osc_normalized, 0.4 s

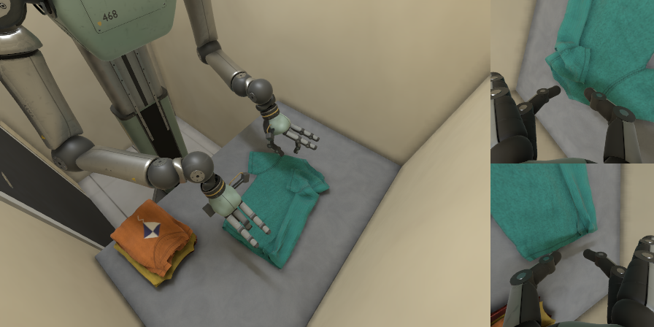R 572 -102 122, 49 10 -87, 87 -10 48, 34, tips 0 -27 145, 23 100 131, 0 25 146, -23 100 132. L 518 200 126, 57 2 -82, -74 -40 -53, 37, tips 0 28 145, 23 -101 130, 0 -26 146, -23 -103 129. Base. Camera 757 -273 785, -39 41 -82, 74 67 -2

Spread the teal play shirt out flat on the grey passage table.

[0.000, -0.006, 0.001, 0.000, 0.000, 0.000, 0.46, 0.000, 0.000, 0.000, 0.000, 0.000, 0.000, 0.000, 0.000, 0.000, 0.000, 0.000, 0.000, 0.311, 0.129, -0.018, -0.256, 0.127, 0.233, 0.41, 0.000, 0.000, 0.000, 0.000, 0.000, 0.000, 0.000, 0.000, 0.000, 0.000, 0.000, 0.000, 0.000, 0.000, 0.000]
